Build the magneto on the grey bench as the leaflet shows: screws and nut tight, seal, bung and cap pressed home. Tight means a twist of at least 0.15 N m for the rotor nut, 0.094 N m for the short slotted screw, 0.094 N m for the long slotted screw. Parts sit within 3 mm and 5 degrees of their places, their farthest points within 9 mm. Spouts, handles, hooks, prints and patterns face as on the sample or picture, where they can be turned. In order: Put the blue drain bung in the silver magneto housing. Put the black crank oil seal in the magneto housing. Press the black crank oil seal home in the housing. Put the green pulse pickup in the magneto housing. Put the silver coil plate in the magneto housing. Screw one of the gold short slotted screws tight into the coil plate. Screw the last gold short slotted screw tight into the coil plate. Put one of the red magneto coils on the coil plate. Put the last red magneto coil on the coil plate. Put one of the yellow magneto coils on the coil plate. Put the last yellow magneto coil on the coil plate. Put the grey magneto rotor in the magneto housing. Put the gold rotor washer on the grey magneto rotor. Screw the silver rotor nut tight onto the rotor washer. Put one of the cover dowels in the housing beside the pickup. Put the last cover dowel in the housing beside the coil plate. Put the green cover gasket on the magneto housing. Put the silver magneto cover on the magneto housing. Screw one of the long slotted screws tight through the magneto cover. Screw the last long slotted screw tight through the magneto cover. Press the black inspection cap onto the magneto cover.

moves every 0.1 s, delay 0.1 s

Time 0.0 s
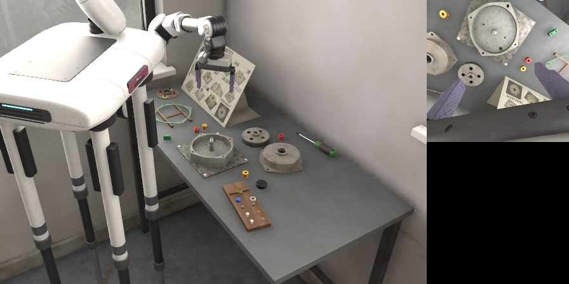C535 R502701621500600500404500528110e451671689

hold
B499500497
B495500489
B489500477
B483500464
B478500453
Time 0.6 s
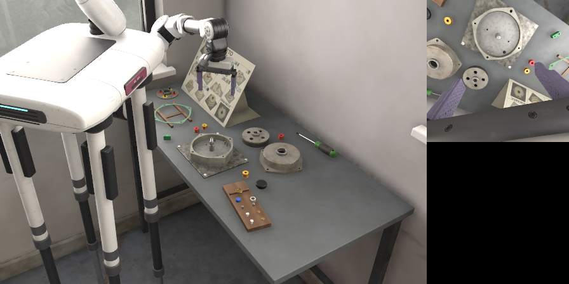C535 R503701614500600500405500532110e454671686

B474501444
B470502436
B468502429
B465502424
B464502421
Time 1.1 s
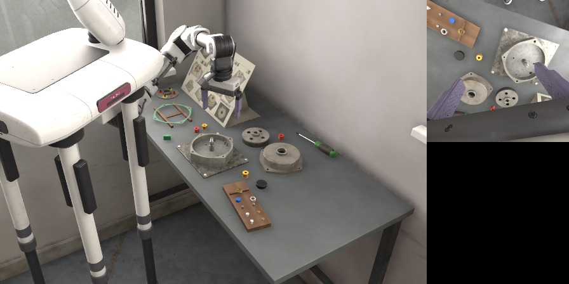C535 R507701576500600500414500552110e474671658

B463502420
B464502420
B465502423
B467502428
B470501435
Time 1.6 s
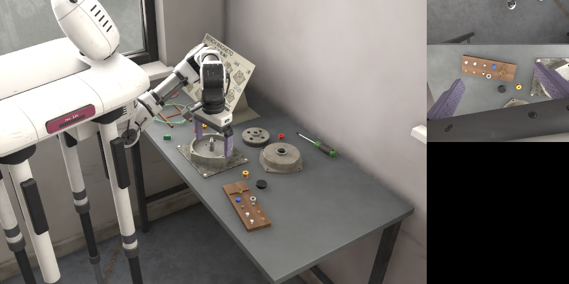C535 R499701527500600500432500574110e490670616

B474501443
B479501453
B484500463
B489500474
B494500486
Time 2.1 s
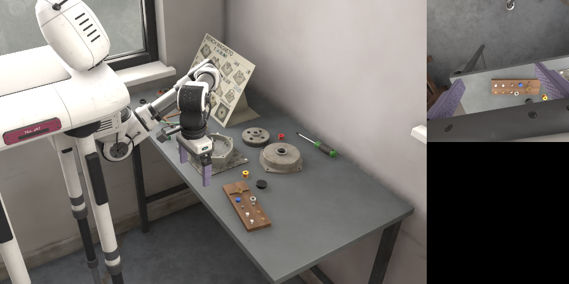C535 R487701499500600500446500584110e495670585

hold
hold
hold
hold
hold
hold
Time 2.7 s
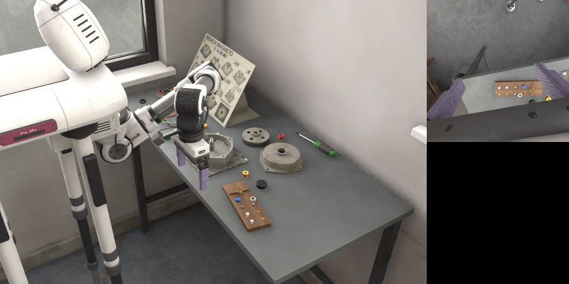C535 R486701497500600500447500585110e495671582

R501500501
R504500506
R510500513500500500460
R518500523500500500460
R525500532500500500460
R531500539
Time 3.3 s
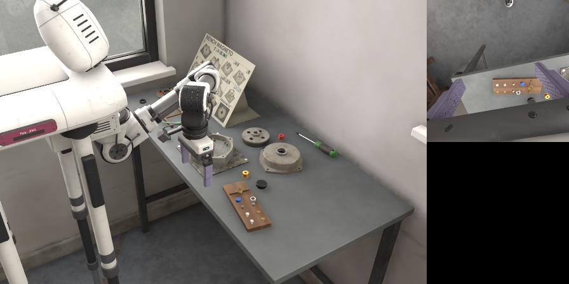C535 R490701502500600500448500585110e494673586

R534500543e486510535
R535500544500500500460e480503535
R534500544500500500460e480503531
R533503543500500500460e478500528
R532508541501500500460e481502524
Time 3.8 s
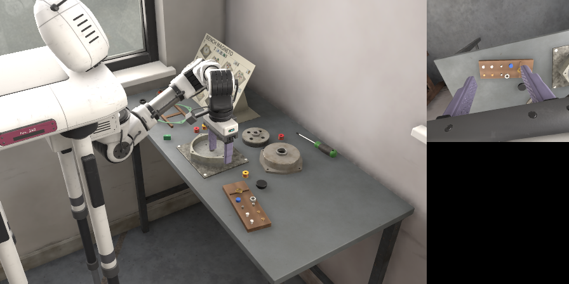C535 R507701523500600499448500585069e487678603

R526515533e488508519
R518522523e490508516
R511528513e489502513
R505531507e492505511
R502533503e498512509
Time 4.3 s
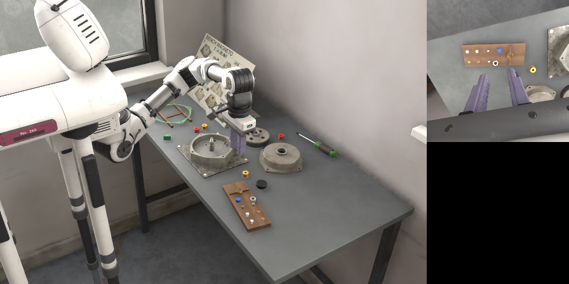C535 R519709538499600500448500585029e480680613

R501535501e501516508
R500534500
R499534500
R499533500
R500534500
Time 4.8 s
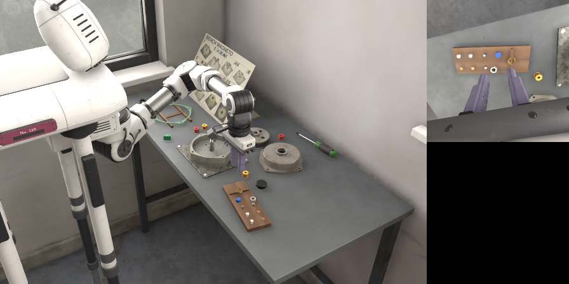C535 R519727539500600500448500585029e480687617

R500533500
R500532500
R500527500
R500520500
R500510500
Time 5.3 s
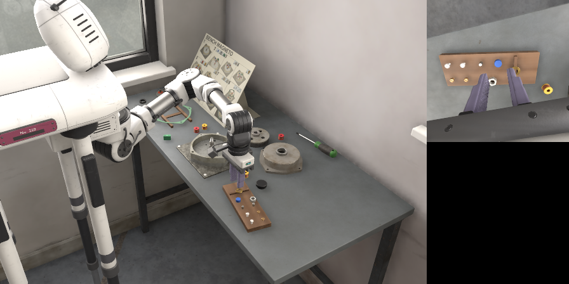C535 R519743539500600500448500585029e481695619

hold
hold
R500505500
R500512500
R500520500
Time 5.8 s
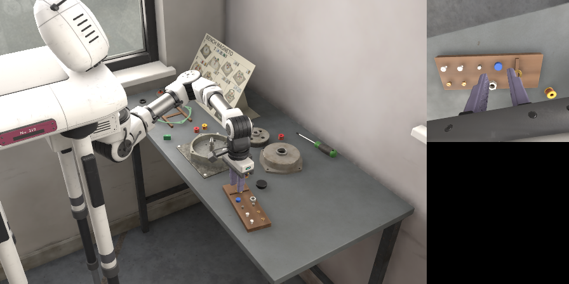C535 R519747539500600500448500585029e481697619

R500525500
R500524500
R500520500
R500515500
R500511500
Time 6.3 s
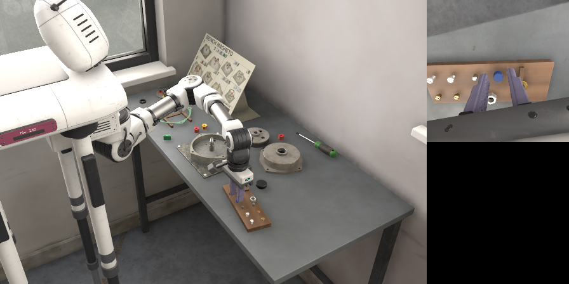C535 R519758539500600500448500585029e482702620

R500506500
R500502500
hold
R500500500500500500471
hold
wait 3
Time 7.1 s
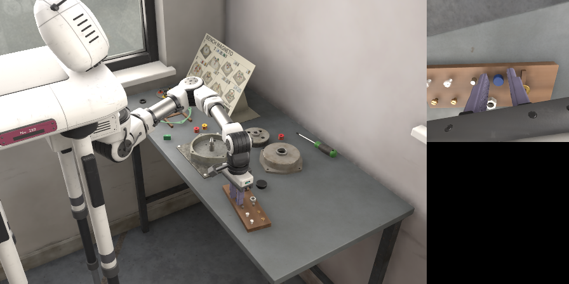C535 R520761539500600500448500585025e482703620

hold
hold
hold
R500491500
R500480500
R500467501
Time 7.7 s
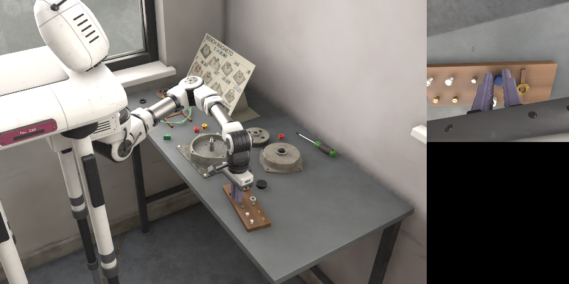C535 R520758539500600500448500585015e482703620

R499459504500499500500
R497457517500495500500
R494462530500490500500
R490476543499486500500
R488489550500485500500
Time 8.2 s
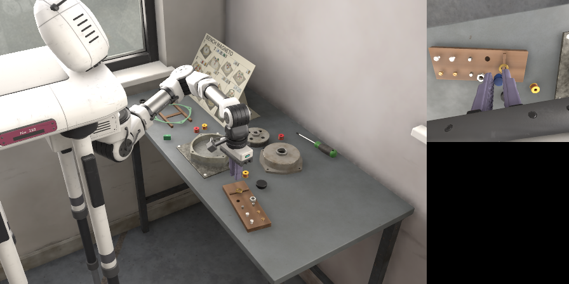C535 R518739547500600500440500580015e476694623

R488497554500484500500
R487500555500483501500
R487501555500483501500
R487500555501483500500
R487500554501483500500e449491512
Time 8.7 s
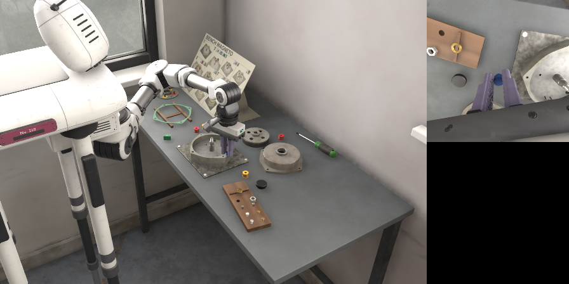C535 R511738575500600499419500559015e452695637

R487500554500483500500e449488508
R487500555500483500500
R488500555500483500500
R488501553501484500500
R489502549501485500500
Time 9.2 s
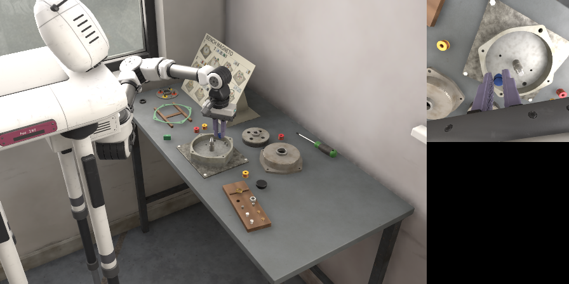C535 R505738603500600499405501532015e427694643

R490505541501488500500
R493510533500490501500
R495516524500493501500
R496521518500494500500
R497521510
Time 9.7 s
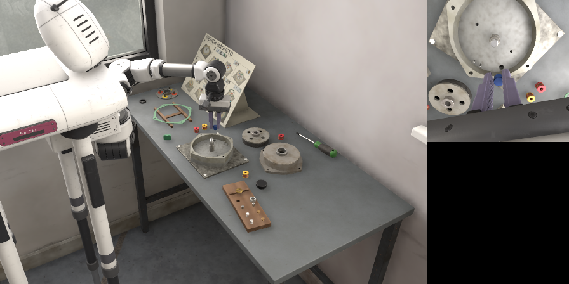C535 R501743621500600499401500514015e416697643

R499517504
R500510500
hold
hold
hold
R500501501501500500500
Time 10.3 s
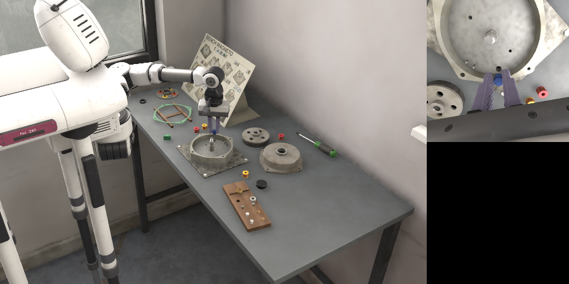C535 R500749623500600500401500512015e414701644

R500502501
R500506501
R500511500
R500515500
R500516500
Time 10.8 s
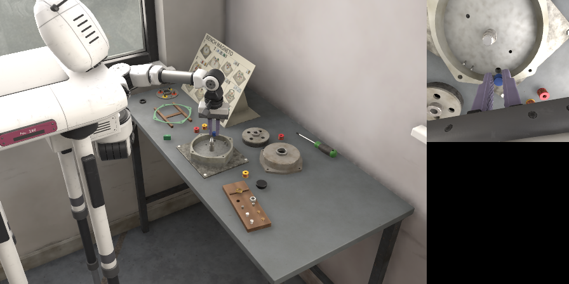C535 R500752623500600501401500512015e414702644

R500516500
R500513500
R500510500
R500509500
R500509500
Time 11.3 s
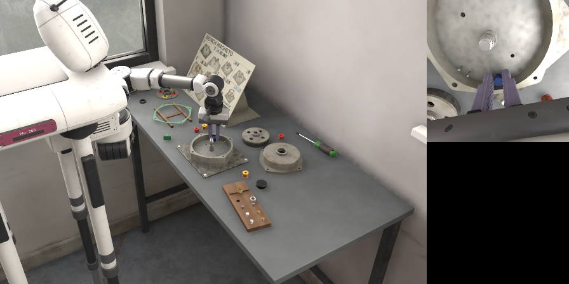C535 R501757623501600501401500512015e414705644

hold
hold
hold
R500502501
R500501501
R500500501
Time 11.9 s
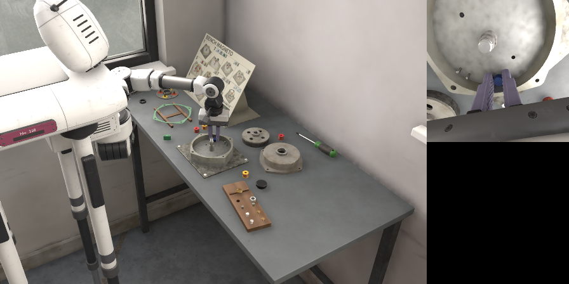C535 R501759623500600500401500512015e414705644

R500500500500500501510
R500500501500500501506
hold
hold
R500499500
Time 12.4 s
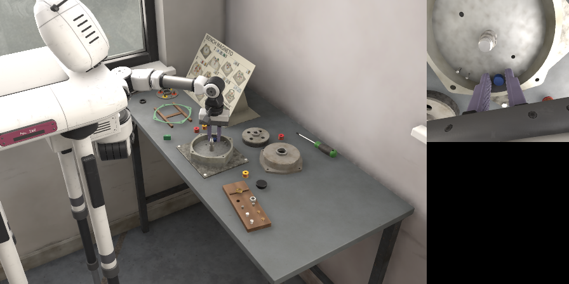C535 R501759623499600500401499512025e414705644

R500497500
R500495499
R500494500
R500495500
R500497500
